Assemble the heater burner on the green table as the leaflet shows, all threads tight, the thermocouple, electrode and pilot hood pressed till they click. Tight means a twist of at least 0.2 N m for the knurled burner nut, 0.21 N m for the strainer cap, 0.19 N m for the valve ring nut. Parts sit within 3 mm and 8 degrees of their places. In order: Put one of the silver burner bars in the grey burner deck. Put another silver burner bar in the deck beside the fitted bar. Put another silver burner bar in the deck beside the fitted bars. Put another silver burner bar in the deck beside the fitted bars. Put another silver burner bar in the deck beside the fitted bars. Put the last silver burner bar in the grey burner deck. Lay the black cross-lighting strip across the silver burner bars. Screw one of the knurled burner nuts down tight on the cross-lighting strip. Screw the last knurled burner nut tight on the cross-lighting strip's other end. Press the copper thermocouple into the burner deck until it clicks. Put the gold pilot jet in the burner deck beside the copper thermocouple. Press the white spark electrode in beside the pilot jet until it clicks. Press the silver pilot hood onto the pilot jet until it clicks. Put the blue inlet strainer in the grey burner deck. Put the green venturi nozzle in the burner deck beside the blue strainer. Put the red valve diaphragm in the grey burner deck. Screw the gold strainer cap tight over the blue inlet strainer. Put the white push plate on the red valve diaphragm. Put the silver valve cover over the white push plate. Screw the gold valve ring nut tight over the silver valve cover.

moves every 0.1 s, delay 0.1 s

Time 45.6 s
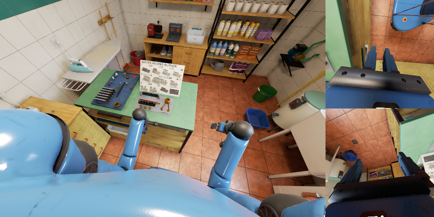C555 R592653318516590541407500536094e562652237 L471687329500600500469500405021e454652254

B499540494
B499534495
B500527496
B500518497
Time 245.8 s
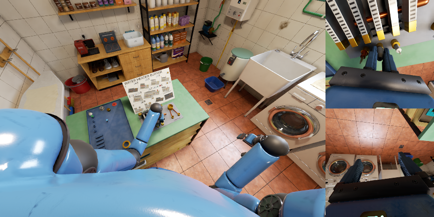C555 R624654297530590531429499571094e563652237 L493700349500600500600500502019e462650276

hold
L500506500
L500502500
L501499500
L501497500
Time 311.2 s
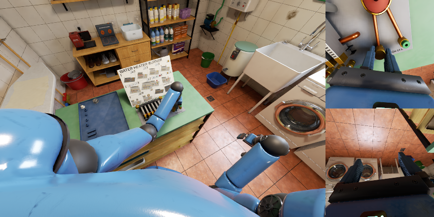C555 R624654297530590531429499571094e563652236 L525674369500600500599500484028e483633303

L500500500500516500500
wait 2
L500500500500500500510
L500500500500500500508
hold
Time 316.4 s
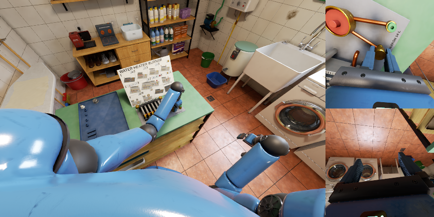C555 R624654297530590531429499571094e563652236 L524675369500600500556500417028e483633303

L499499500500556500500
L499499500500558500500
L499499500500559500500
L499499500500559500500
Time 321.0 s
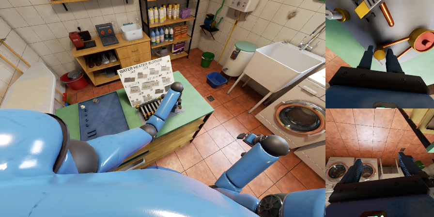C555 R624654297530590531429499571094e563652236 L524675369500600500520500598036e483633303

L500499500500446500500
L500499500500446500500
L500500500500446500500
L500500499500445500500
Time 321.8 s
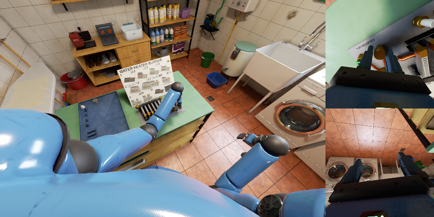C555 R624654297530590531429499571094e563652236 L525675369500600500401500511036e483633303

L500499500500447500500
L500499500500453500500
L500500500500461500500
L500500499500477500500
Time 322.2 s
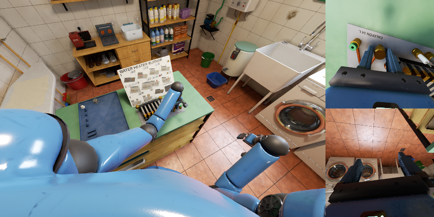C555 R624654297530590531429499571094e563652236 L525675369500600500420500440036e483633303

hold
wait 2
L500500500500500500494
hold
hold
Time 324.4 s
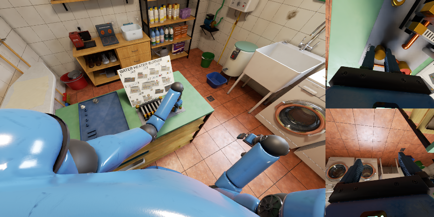C555 R624654297530590531429499571094e563652236 L525675369500600500440500580028e483633303

L500499500500556500500
L500499500500556500500
L500499500500556500500
L500499500500556500500
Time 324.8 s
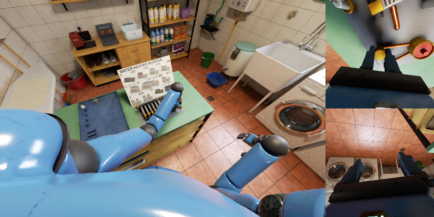C555 R624654297530590531429499571094e563652236 L524675369500600500510500600028e483633302

L500499500499556500500
L500499500499553500500
L500500500500546500500
L500500500500537500500
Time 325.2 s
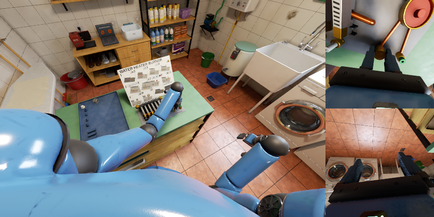C555 R624654297530590531429499571094e563652236 L524675369500600500584500554029e483633303

L500500499500528500500
L500500499500517500500
L500500500500507500500
hold
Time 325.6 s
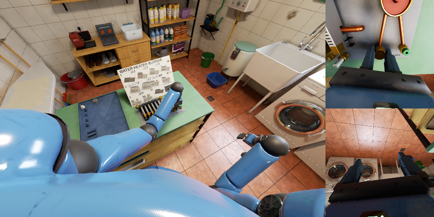C555 R624654297530590531429499571094e563652236 L524675369500600500598500522028e483633303

hold
L500500500500509500500
L500500500500517500500
L500500500500515500500
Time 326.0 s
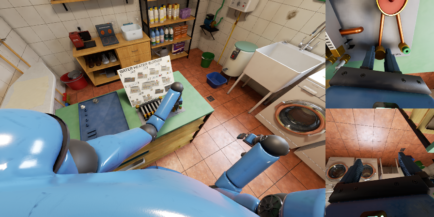C555 R624654297530590531429499571094e563652236 L525675369500600500599500512028e483633303

L500500499500510500500
hold
hold
L500500499500510500500
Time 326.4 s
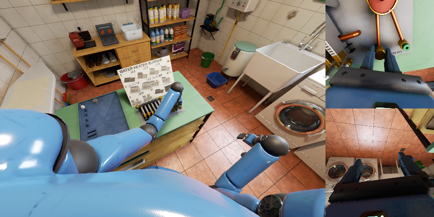C555 R624654297530590531429499571094e563652236 L525675369500600500600500501028e483633303

L500500499500518500500
L500500500500516500500
L500500500500509500500
L500500500500504500500
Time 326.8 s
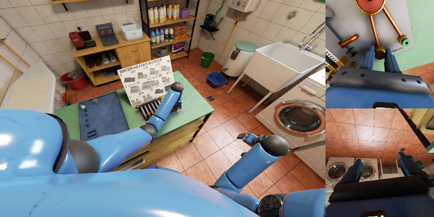C555 R624654297530590531429499571094e563652236 L525675369500600500599500483029e483633303

L500500500500502500500
hold
hold
L500500500500500500510
L500500500500500500508
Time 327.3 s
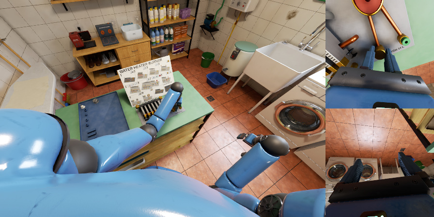C555 R624654297530590531429499571094e563652236 L525675369500600500598500480028e483633303

hold
hold
L500494500
L500486500
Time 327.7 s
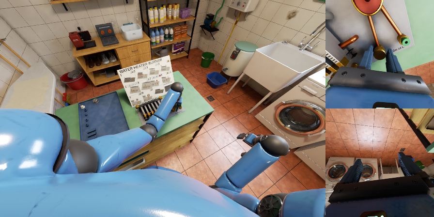C555 R624654297530590531429499571094e563652236 L524675369500600500598500480036e483633303

L497479500
L494475501502498499500
L483476502505493497500
L467481504508488495500
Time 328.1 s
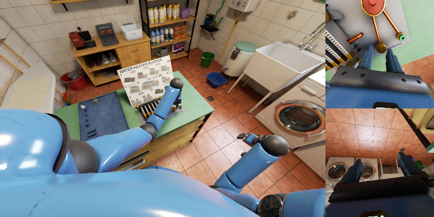C555 R624654297530590531429499571094e563652236 L523667369501600502598499481036e483633303

L451481505511483493500
L440478505513479492500
L436479504512477493500
L434485503509476495500
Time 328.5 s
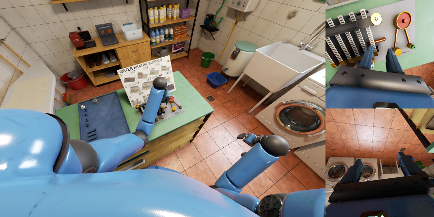C555 R624654297530590531429499571094e563652236 L500656371509597521599489508036e472640297

L433493501505476496500
L433500500502477497500
L432503500500477498500
L431503499500476499500
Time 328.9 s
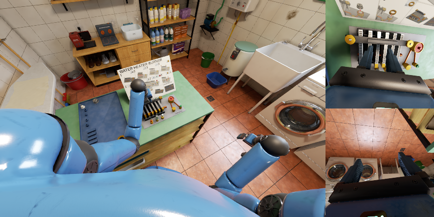C555 R624654297530590531429499571094e563652236 L471654372506595531589481541036e460645290

L432503498500476499500
L432501499500477499500
L432498499500477498500
L432496500500476498500
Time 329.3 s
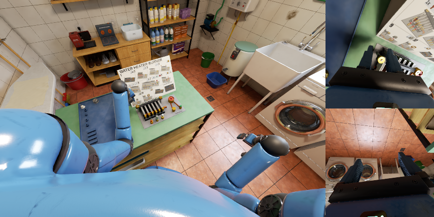C555 R624654297530590531429499571094e563652236 L441654371497595531569479569036e451646288

L432494501500476499500
L432492501500476499500
L432489502500476498500
L432485504501477497500
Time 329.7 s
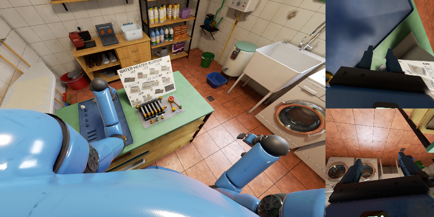C555 R624654297530590531429499571094e563652236 L416652371491595530543477587036e441643292

L432481505501477497500
L432478506501476498500
L433478508499476497500
L434480509496477494500
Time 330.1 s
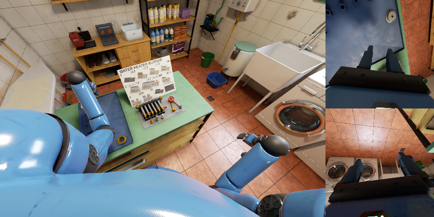C555 R624654297530590531429499571094e563652236 L383643373485595526505475597036e427635301

L439480510494479492500
L448479510493481492500
L455477509492483492500
L463482508493486493500
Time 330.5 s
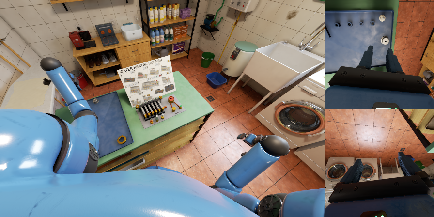C555 R624653297530590531429499571094e563652236 L358635377491599512473486595036e409616313

L470491507494489495500
L475498507494490495500
L483499505496493496500
L491499503498496498500
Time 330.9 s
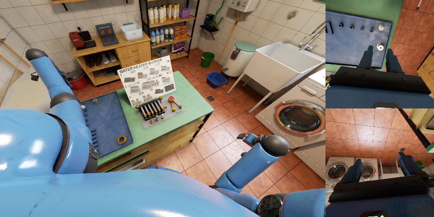C555 R624654297530590531429499571094e563652236 L345631380499600501456498590036e398593320

L496500502
hold
hold
hold
hold
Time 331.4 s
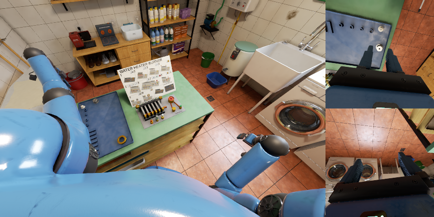C555 R624654297530590531429499571094e563652236 L343631380500600500454500589036e396586321

hold
B499502500
B495507500
B491513500
B491514501
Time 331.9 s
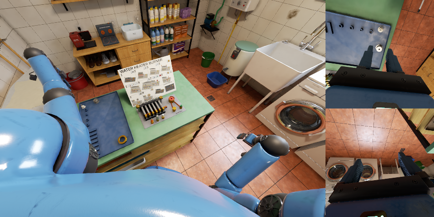C555 R624654297530590530429499571094e563652236 L343631380500600500455500589036e395586321

B495508501
hold
hold
hold
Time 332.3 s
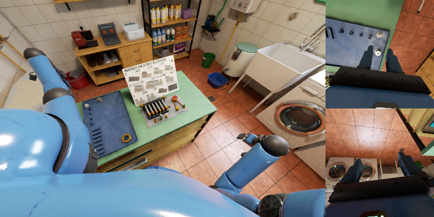C555 R625653297531590531429500571094e565652236 L344632380501600501454500589036e398586322

hold
hold
hold
hold
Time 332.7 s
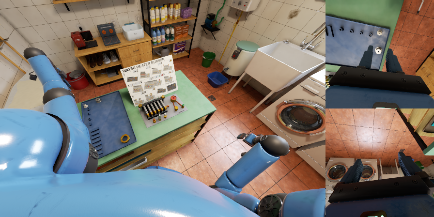C555 R624654297530590531429499571094e563652236 L343631380500600500455500589036e395586321

hold
hold
L502499500
R500503500e500503500 L500502500e500503500
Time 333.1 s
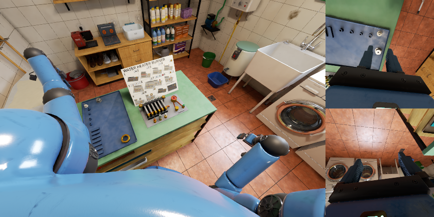C555 R624654297530590531429499571094e563652236 L343631380500600500455500589036e395586321

R499508499e500509500 L499509499e500508500
R499514499e500515500 L499515499e500515500
R500520500e499519499 L500521500e500520500
R500525501e497521497 L500525501e500522500
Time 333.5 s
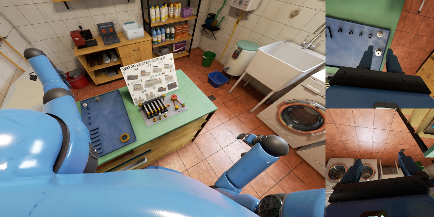C555 R624654297530590531429499571094e563651236 L343632380500600500455500589036e396585321

R501525500e498521498 L501524500e500522500
R501521500e500520500 L500520499e500521500
R500519500e500520500 L500519499e500520500
R499519500e500520500 L500520500e500519500
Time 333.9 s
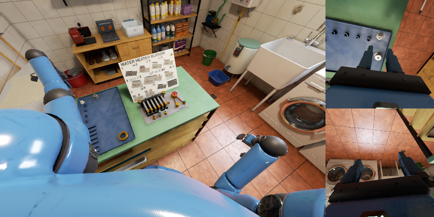C555 R624655297530590531429499571094e562651235 L343633380500600500455500589036e396586321

R500520500e500520500 L500520500e500520500
R500520500e500520500 L500519500e500520500
R500519500e500520500 L500519500e500520500
R500518499e501520501 L500518500e500519500
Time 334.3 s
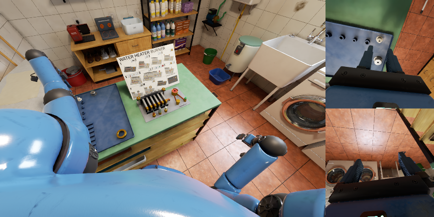C555 R624655297530590531429500571094e562651235 L343633380500600500455500589036e396586321

R500519499e500520500 L500519500e500520500
R500520500e500520500 L500520500e500520500
R500519500e501520501 L500519500e500520500
R500516500e503520503 L500515500e500519500
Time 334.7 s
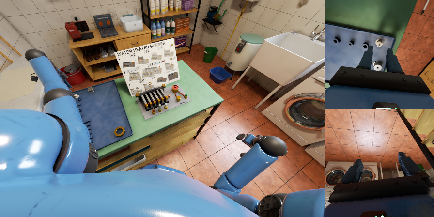C555 R624655297530590531429499571094e562651235 L343633380500600501455500589036e396586321

R501510500e504516504 L500510500e500515500
hold
hold
hold
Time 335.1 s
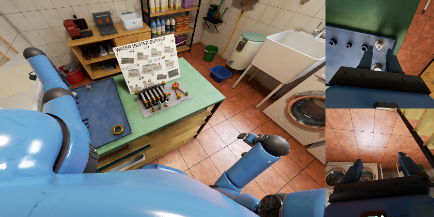C555 R624653297530590531429500571094e563652236 L343631380500600501455500589036e396586321

hold
R499501500
L501502500
L501509500
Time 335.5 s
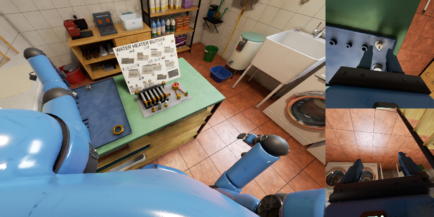C555 R624654297530590531429500571094e563652236 L343631380500600500455500589036e396586321

L502517500
L502523501
L501525501
L500518500
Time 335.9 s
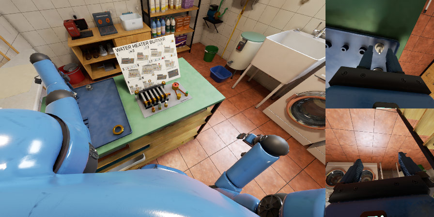C555 R624654297530590531429499571094e563652236 L344638381500600501455500589036e396588321

L500509499
hold
L500500500
hold
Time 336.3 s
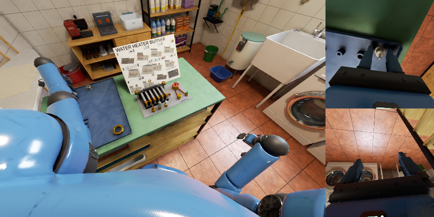C555 R624654297530590531429499571094e563652236 L344643381500600500455500589036e397590320

hold
L500500500500501500464
hold
L500499500500500500500
hold
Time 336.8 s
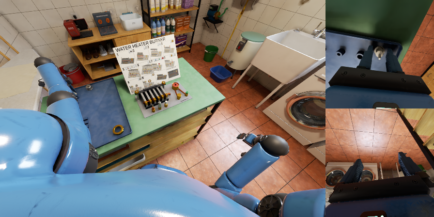C555 R624654297530590531429500571094e563652236 L344643381500600500455500589036e397590320

hold
hold
hold
hold
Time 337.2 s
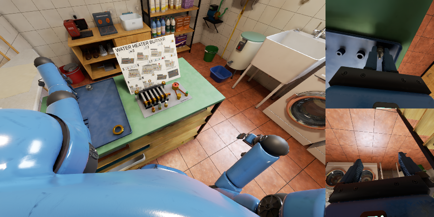C555 R624654297530590531429499571094e563652236 L344643381500600500455500589018e397589321

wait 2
L500497499
L500490499
L500486500
L500488500
hold
